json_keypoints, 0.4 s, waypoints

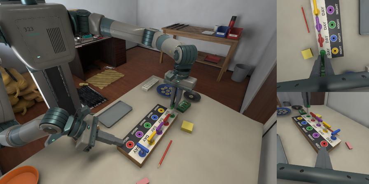R 674 7 832, 47 62 -63, 80 -60 0, 0. L 732 309 891, 0 0 -100, -99 -14 0, 11. Camera 964 -175 1343, -57 57 -59, 70 71 1
{"right": {"points": [617.1, -67.5, 907.4, 665.8, 12.7, 831.8, 681.7, 0.6, 831.9]}, "left": {"points": [732.5, 309.5, 1010.8, 717.0, 307.1, 890.8, 747.6, 311.3, 890.8]}}

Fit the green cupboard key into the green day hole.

{"right": {"points": [617.0, -67.1, 901.6, 665.8, 12.7, 825.8, 681.8, 0.5, 825.9]}, "left": {"points": [732.3, 308.8, 1000.8, 722.3, 307.9, 880.8, 742.2, 310.7, 880.8]}}
